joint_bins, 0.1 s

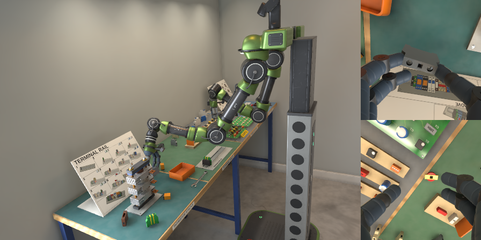R joints -8 9 117 -33 -100 -136, 516 -219 160, -1 0 -100, -64 77 1, 52, tips 0 -35 146, 12 34 147, -12 34 147. L joints 22 26 81 -38 -93 -113, 572 494 95, 0 -1 -100, -10 99 -1, 31, tips 0 25 145, 12 -28 147, -12 -19 145. Torso joints 657. Base. Camera -297 1515 779, 52 -80 -31, -85 -51 -10

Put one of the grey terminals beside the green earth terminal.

128 128 128 128 128 128 105 128 128 128 128 128 128 128 128 128 122 123 142 133 125 116 0 128 128 128 128 129 128 128 128 128 128 128 128 128
